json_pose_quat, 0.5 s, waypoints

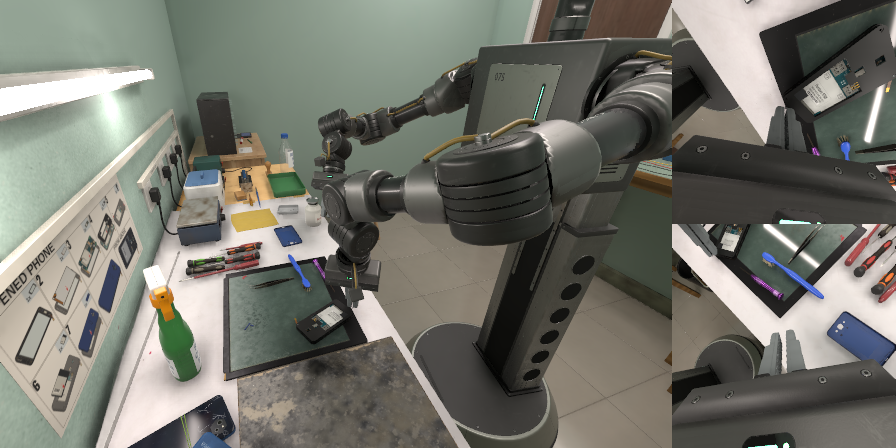R 534 -161 115, 24 52 -82, 90 -43 0, 8. L 515 137 36, -6 -18 -98, 93 -36 1, 2. Camera 636 651 521, -14 -87 -48, -99 16 0
{"right": {"position": [0.534, -0.161, 0.115], "rotation": [0.163, -0.805, -0.510, -0.254], "gripper": 0.008}, "left": {"position": [0.515, 0.137, 0.036], "rotation": [0.059, 0.822, 0.561, -0.078], "gripper": 0.002}}

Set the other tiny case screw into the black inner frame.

{"right": {"gripper": 0.009}, "left": {"position": [0.517, 0.144, 0.033], "rotation": [0.080, 0.818, 0.562, -0.089], "gripper": 0.005}}
